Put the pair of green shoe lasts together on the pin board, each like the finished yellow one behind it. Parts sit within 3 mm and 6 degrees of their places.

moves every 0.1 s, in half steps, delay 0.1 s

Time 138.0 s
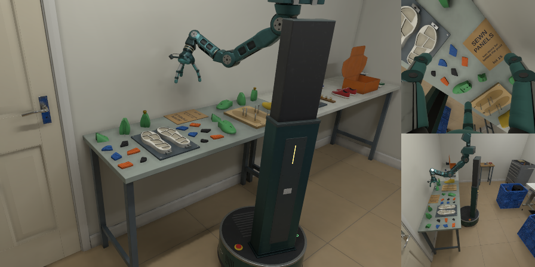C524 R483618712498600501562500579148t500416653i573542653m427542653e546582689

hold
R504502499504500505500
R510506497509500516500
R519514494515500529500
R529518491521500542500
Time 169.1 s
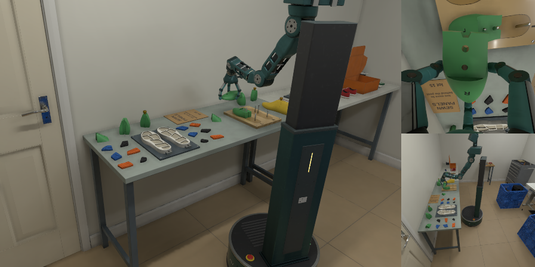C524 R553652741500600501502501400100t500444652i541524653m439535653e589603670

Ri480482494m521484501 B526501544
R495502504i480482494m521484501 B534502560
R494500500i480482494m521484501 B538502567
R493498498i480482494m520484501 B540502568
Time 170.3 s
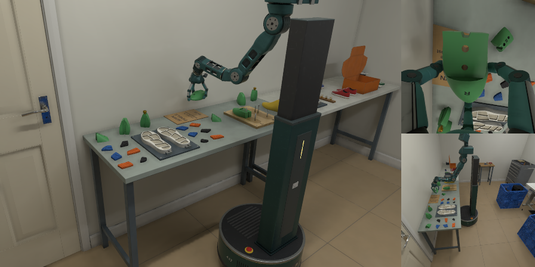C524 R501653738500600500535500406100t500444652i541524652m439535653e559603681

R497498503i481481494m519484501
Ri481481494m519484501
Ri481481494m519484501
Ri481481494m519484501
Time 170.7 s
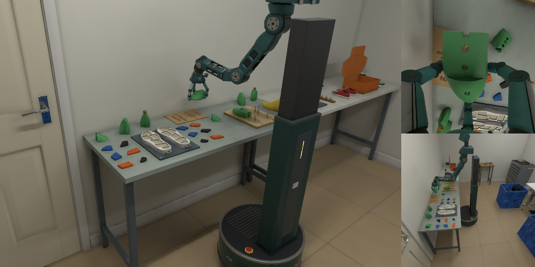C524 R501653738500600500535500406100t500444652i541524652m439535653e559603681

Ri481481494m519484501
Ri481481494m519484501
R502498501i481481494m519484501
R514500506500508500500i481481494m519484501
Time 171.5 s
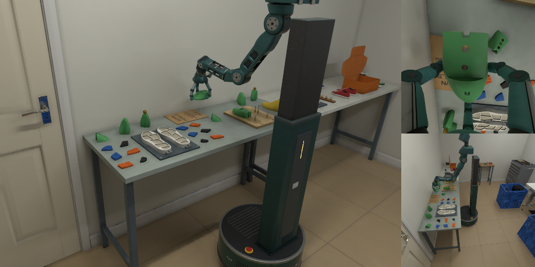C524 R512654742500600500515500401100t500444652i541524652m439535653e564605681

R616504538500562500500i481481494m518484501
R625506539500566500500i481481494m518484501
R627506539499568498500i481481494m518484501
R627506539501568498500t500519498i482481494m518484501
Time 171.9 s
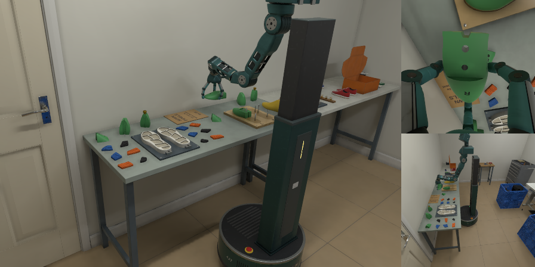C524 R534655749500600500475500403100t500444652i541524652m439535653e573608682

R627506539501568498500i482481494m518484501
R627506539500568500500i482481494m518484501
R627504539500568500500i482481494m517484501
R627504539501566498500i482481494m517484501
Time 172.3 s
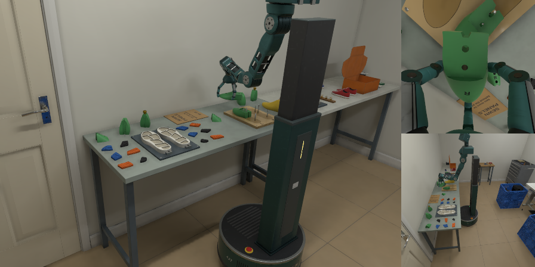C524 R561657757499600500431500428100t500444652i541524652m439535653e580608687

R625506539501566498500i482481494m517484501
R615508536499562498500i482480494m517484501
R601512530499554498500i482480494m517484501
R572522522501538498500i482480494m517484501
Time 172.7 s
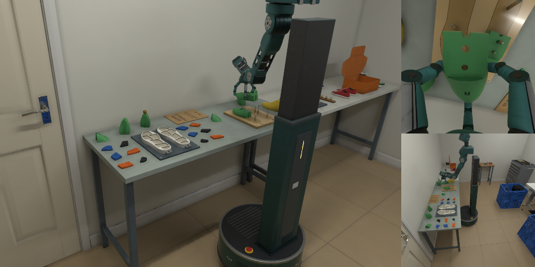C524 R586659765500600500406500467100t500444652i541524652m439535653e586605696

R546532513501524498500i482480494m517484501
R520526504500512500500i482480494m517484501
Ri482480494m517484501
Ri482480494m517484501
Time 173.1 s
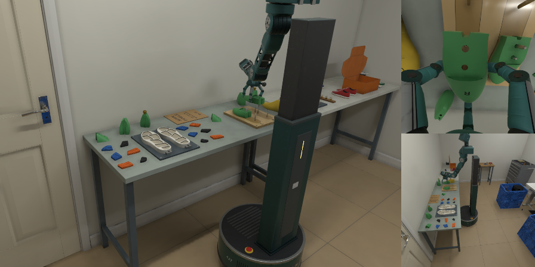C524 R595664768500600501402500482100t500444652i541524652m439535653e588603699

R499498498499498498500i482480494m516484501
R500498500i482480494m516484501
Ri482480494m516484501
Ri482480494m516484501
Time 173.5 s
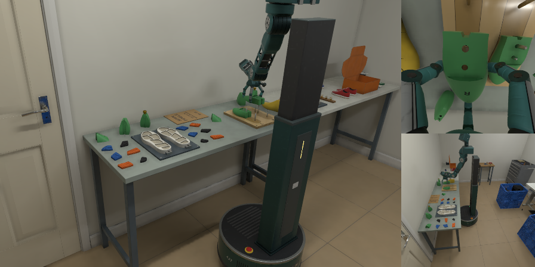C524 R595664768500600501402501482100t500444652i541524652m439535653e588603699

R500500500i482480494m516484501
R498504501499500498500t500520498i482480494m516484501
R498508501i482480494m516484501
R498508501i482480494m516484501
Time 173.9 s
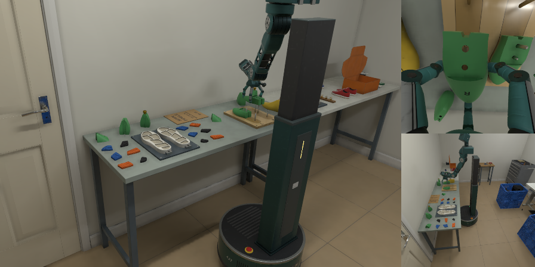C524 R595665768501600500402501482100t500444653i541524652m439535653e588602699

R500510500t500519498i482480494m516484501
R500508500i482480494m516484501
R499510498i482480494m516484501
R500510500i482480494m516484501
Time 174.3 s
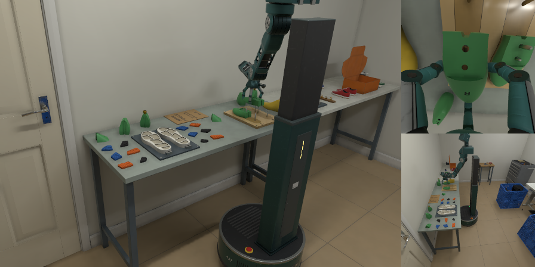C524 R595668768501600500402501482100t500444653i541524652m439535653e588602700

R500510500i482480494m516484501
R500508500i482480494m515484501
R500508500i483480494m515484501
R500508500i483480494m515484501
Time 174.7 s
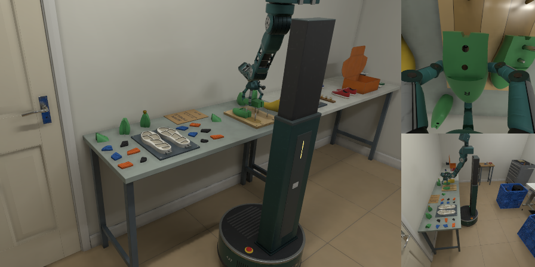C524 R595670768501600500402501482100t500444653i541524652m439535653e588602700

R500510500i483480494m515484501
R500510500i483480494m515484502
R499510498i483479494m515484502
R499510498i483479494m515484502
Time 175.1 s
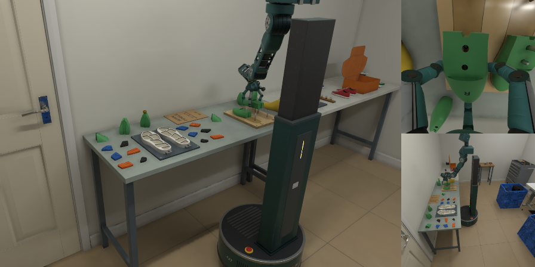C524 R595673768501600500402501482100t500444653i541524652m439535653e588602701

R499510498i483479494m515484501
R500510500i483479494m515484501
R500508500i483479494m515484501
R500510500i483479494m515484502
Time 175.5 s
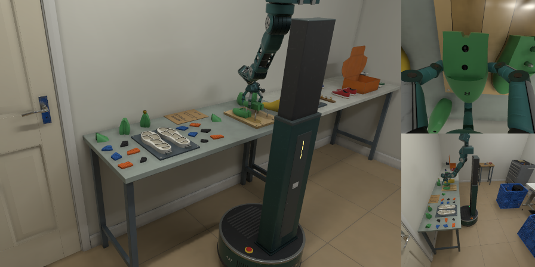C524 R595675768501600500402501482100t500444653i541524652m439535653e588601701

R500510500i483479494m515484502
R500510500i483479494m515484502
R500508500i483479494m515484501
R500508500i483479494m515484501
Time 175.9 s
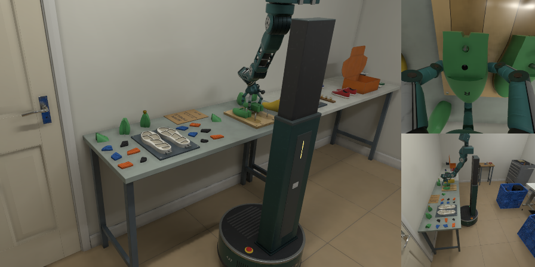C524 R595678768501600500402501482100t500444653i541524652m439535653e587601702

R500508500i483479494m515484501
R500510500i483479494m515484502
R499510498i483479494m514484502
R499510498i483479494m514484502
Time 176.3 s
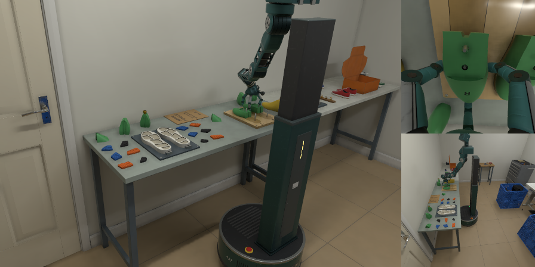C524 R595680768501600500402501482100t500444653i541524652m439535653e587600703

R500510500i483480494m515484501
R500510500i483480494m515484501
Ri483480494m514484501
Ri483480494m514484501
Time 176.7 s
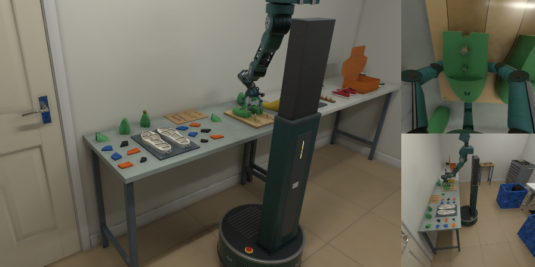C524 R595682768501600500402501482100t500444653i541524652m439535652e587599704

Rt500518498i483480494m514484501
Ri483480494m514484501
Rt500501500i495492499m499500501
Rt500489500i511506500m500500502
Rt500487499m503499502
Rt500486498i511506500m503498503
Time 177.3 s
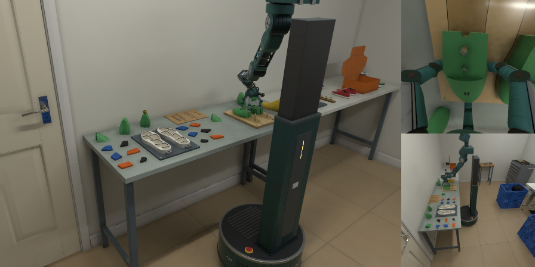C524 R595682768501600500402501482111t500435653i547527653m438536654e587599704

R500504500t500499500m501499502
Rt500506501i500500499m499501501
Rt500508501i498499500m494504499
Ri497498500m489507496
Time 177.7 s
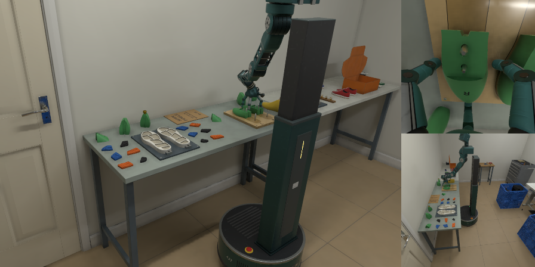C524 R595682768501600501402501482114t500436652i551530652m437536655e587599705

R500500500t500502500m489506496
hold
Rm498501499
Rm501499501
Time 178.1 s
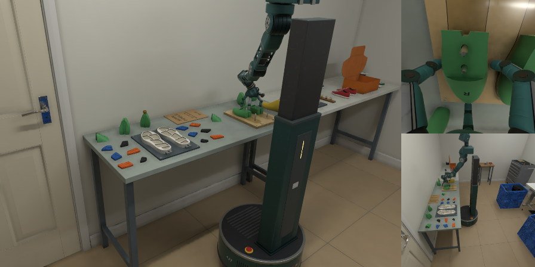C524 R595682768501600500402501482119t500438652i549529652m427542652e587599705

Ri501500500
R500498500
R500480500t500501500
R500456500502500499500
R495446497513504500500
R488448489528510502500
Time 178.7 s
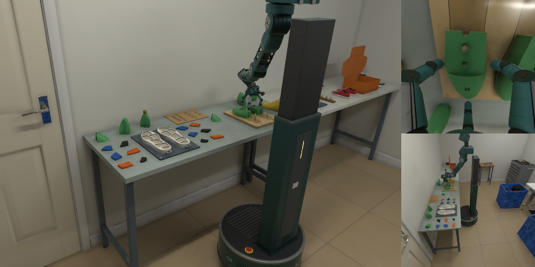C524 R595676768501600502402502482118t500439652i550529652m428541653e588603699

R480452481543518504500
R472456477553524509500
R467460473559528516500
R462464472559530522500
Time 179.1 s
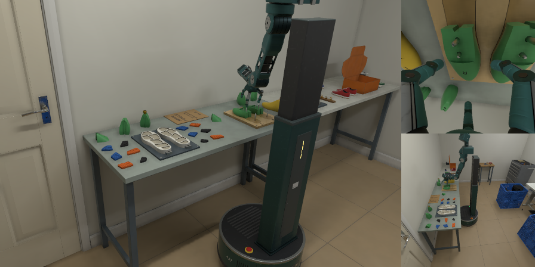C524 R590666765499594534400501496118t500439652i550529652m428541653e589612678

R458466471554532532500
R451468471548534540500
R446472466536534550500
R441474464523534556500
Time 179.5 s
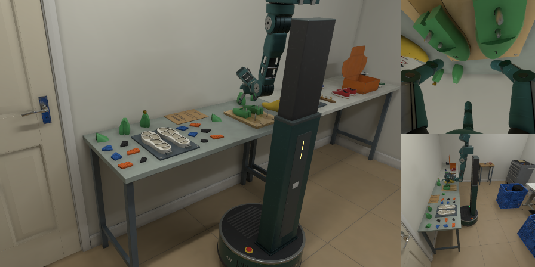C524 R579658759489572569407469518118t500439652i550529652m428541653e593616661

R437476465508534560500
R435482463496534562500
R433488464487532560500
R433494464481530560500
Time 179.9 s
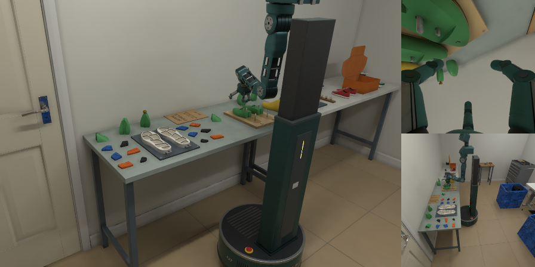C524 R567654752480565574431437536118t500439652i550529652m428541653e594616657

R433500466479530561500
R435508463476530559500
R433514464469532557500
R433522464464532553500
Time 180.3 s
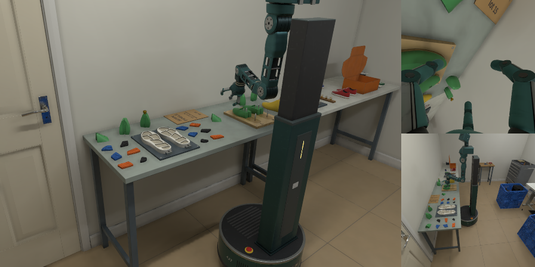C524 R552654744468565569473424559118t500439652i550529652m428541653e594616656

R431528466459534544500
R431532466455536537500
R434534470451540523500
R439534470448540509500
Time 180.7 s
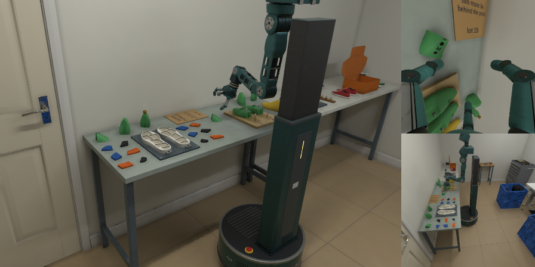C524 R538660736465574557513443581118t500439652i550529652m428541653e591616661

R444532475451540496500
R454532478459536487500
R464532484470528484500
R476532489479522487500
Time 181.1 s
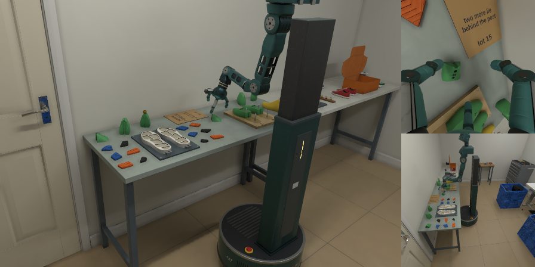C524 R527668730482591538535470589118t500439652i550529652m428541653e582613672

R488522493489512493500
R497510497495504497500
hold
hold
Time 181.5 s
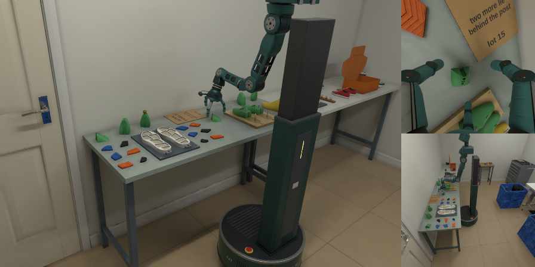C524 R525672729490594533540474588118t500439652i550529652m428541653e579612674

hold
Rt500502500i495497500m502499500
Rt500516501i491495501
Rt500513502i494497502
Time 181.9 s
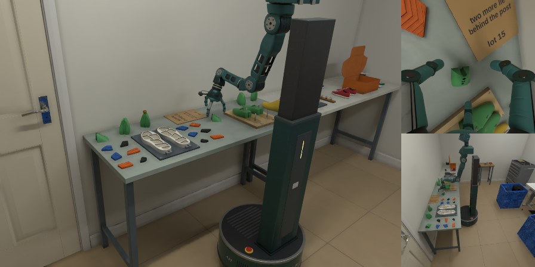C524 R525672729489594533540474588111t500443653i546527652m430540653e579612674

Rt500512501i495497502m502499500
Rt500511501i494497502
Rt500511500i493496501
Rt500510501i492496501
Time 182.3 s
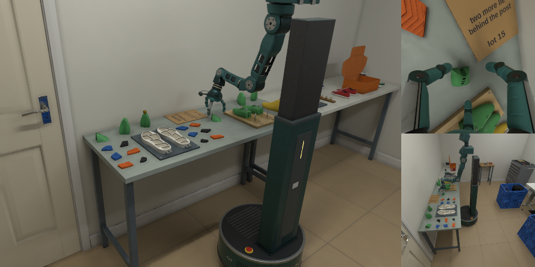C524 R525672729489594533540474588093t500460654i539523655m432539653e579612674

Rt500511500i492495500
Rt500511500i492495500
Rt500512499i492495500
Rt500512498i492495499
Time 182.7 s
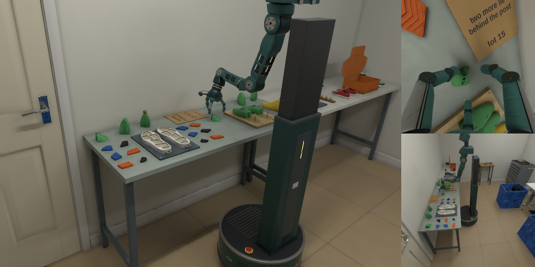C524 R525672729489594533540474588077t500473654i530517655m432539653e579612674

Rt500509498i492495499
Ri492495499
Ri492495499
Ri493496498
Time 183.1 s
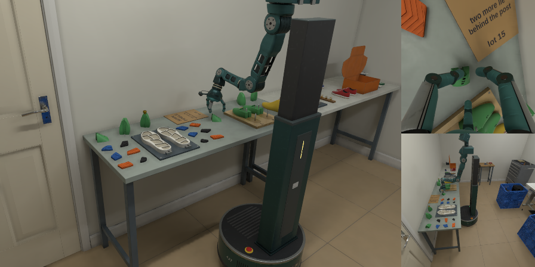C524 R525672729489594533540474588063t500482652i520512654m432539653e579612674

hold
hold
R502522501500502500500
R502544501
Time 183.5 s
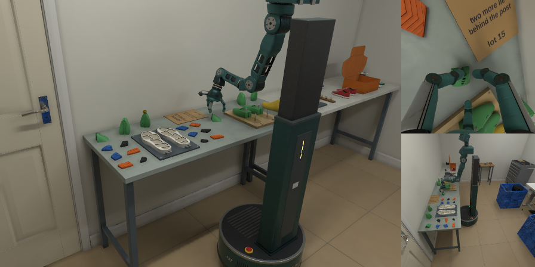C524 R525673729489594533541474588060t500482652i516509652m432539653e579612674

R502552501502502499500
R502548501
R502540499
R500530500
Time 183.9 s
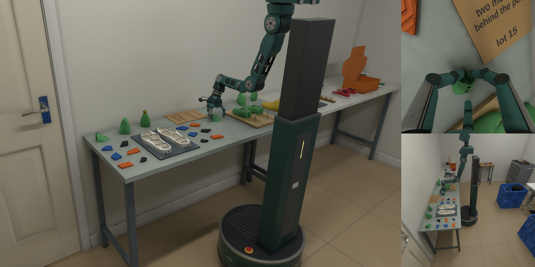C524 R526684729490594533541473587060t500482652i516509652m432539653e579612674

R500518500
R500510500
R500504500
hold
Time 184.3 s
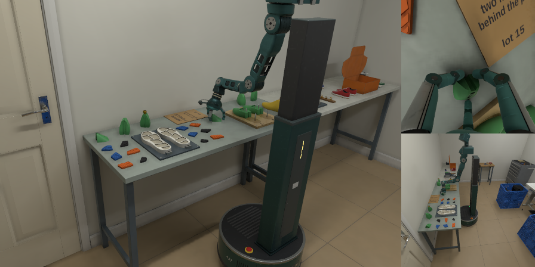C524 R526686729490594534542473587060t500483652i516509652m432539653e579612675

R500502500t500499501
Rt500498501
Rt500502500i498499500m502499499
Rt500504500i496498500m504498500
Rm504498500
Rt500504500i496498500m505497500
Rt500504500i496498500
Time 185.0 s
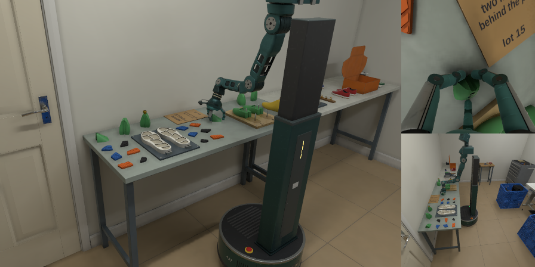C524 R526686729490594534541473587053t500487652i513507652m434538652e579612675

Rt500504500i496498500m505497500
Rt500504500i496497500m505497500
Rt500504500i495497500m506497500
Rt500505500i495497500m501499501
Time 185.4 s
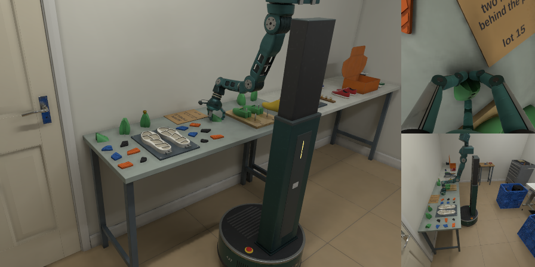C524 R526686729490594534541473587043t500491652i509505653m439535652e578612675

Rt500502499i497498498m505497501
Rt500507495i490494493m514492502
Rt500512492i484491488m523487501
Rt500514492i482490487m525485501
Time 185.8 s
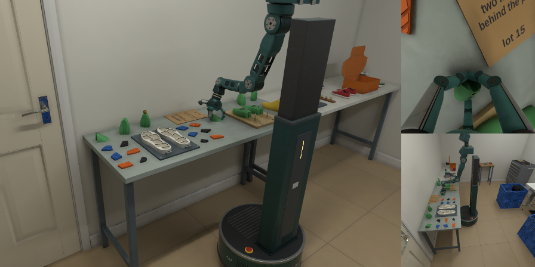C524 R526686729490594534541473587040t500493652i506503652m440535652e579612675

Rt500514492
R498500501499500502500
hold
R500502500
R500498500
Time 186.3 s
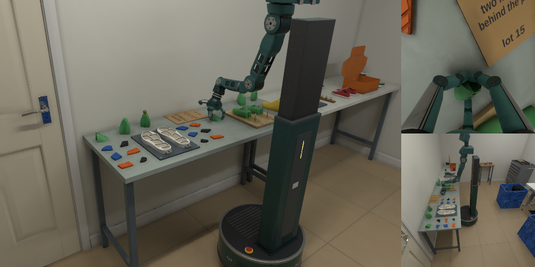C524 R526686729490594533542474587038t500493652i505503651m441534652e579612675

R500482500
R501462504502498499500
R513446515506488498500
R523438528509476495500
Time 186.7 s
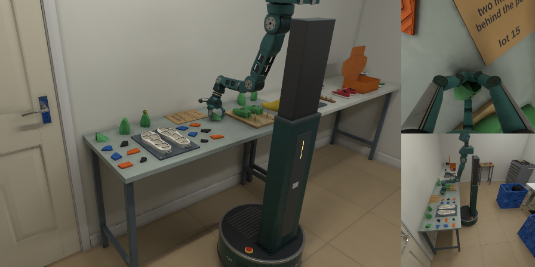C524 R526681730489594534540473587038t500493652i505503651m441534652e580612674

R539446545513460494500
R548458556514446492500
R552474555514442492500
R549482552512442492500
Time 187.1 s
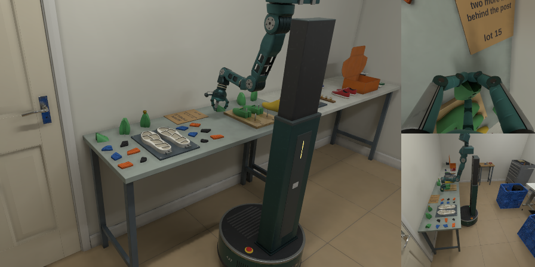C524 R534670740482591538510464593038t500493652i505503651m441534652e581611678

R550488548511444495500
R550488548511446495500
R549488546511448497500
R549490544511448497500
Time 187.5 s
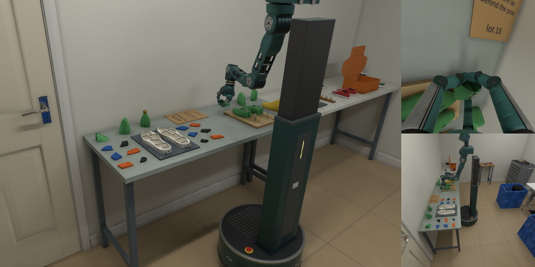C524 R544668750470589535472456586038t500493652i505503651m441534652e583610685

R553488538510446497500
R561490528507446496500
R567490520505446494500
R572490511500448492500
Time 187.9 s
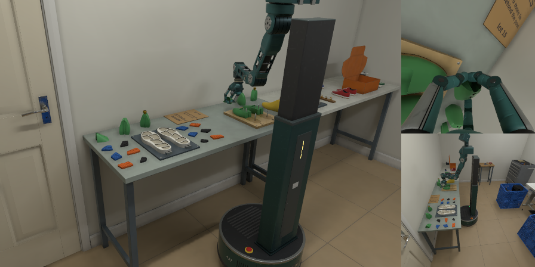C524 R556666757459587526441453566038t500493652i505503651m441534652e587608690

R578490503495448491500
R582490496493448492500
R589490490489448493500
R594486486489448491500
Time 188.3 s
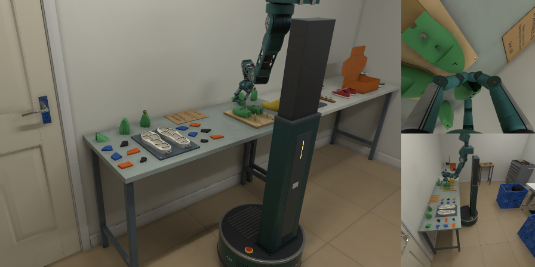C524 R573664757457590507418458540038t500493652i505503651m441534652e592605695

R601486488489446491500
R604488491490446488500
R605492493492450488500
R596498494494454487500
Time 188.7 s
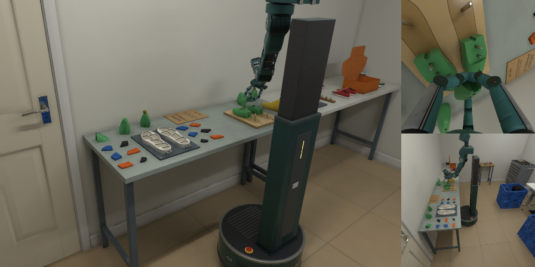C524 R595661754465593485406466509038t500493652i505503651m441534652e598603699

R572510497495466491500
R547522496496478493500
R522520497
hold
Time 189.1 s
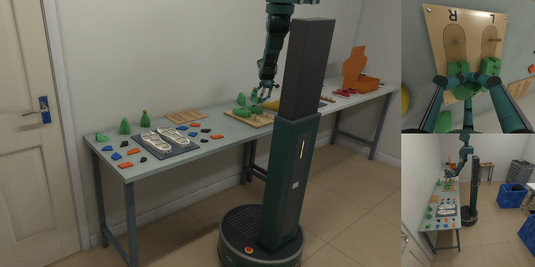C524 R609664753475593474405472489038t500493652i505503651m441534652e600602700

hold
hold
hold
R498502499500498500500
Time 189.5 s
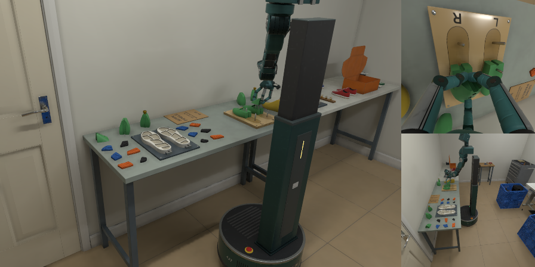C524 R610664753476594475405472489038t500493652i505503651m441534652e600602700

R498504499
R498508501
R500510500502500499500
R500512500
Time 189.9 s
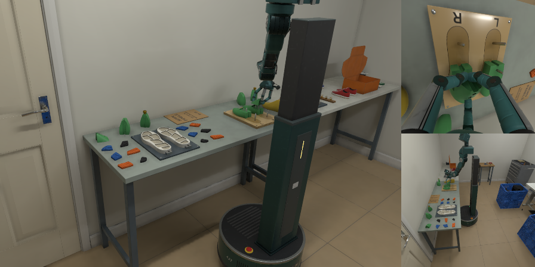C524 R609666753476594475405472488038t500493652i505503651m441534652e600602700

R499512498
R500512500
R500512500
R500510500
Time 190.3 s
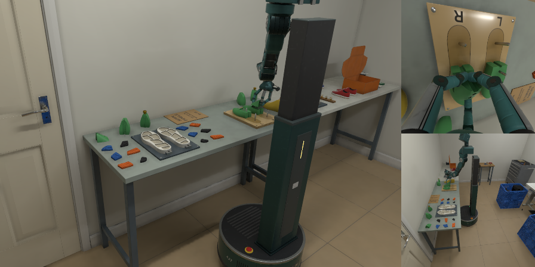C524 R609668753476594475405473488038t500493652i505503651m441534652e600602700

R500510500
R500510500
R500510500
hold
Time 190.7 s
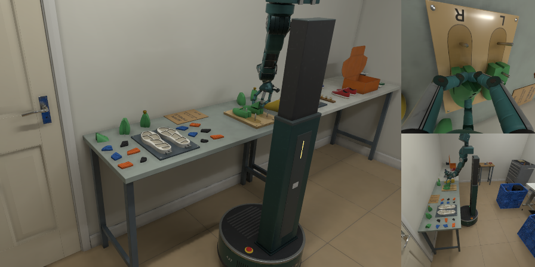C524 R609670753476594475405472488038t500493652i505503651m441534652e600602700

hold
hold
hold
R498506501498498499500
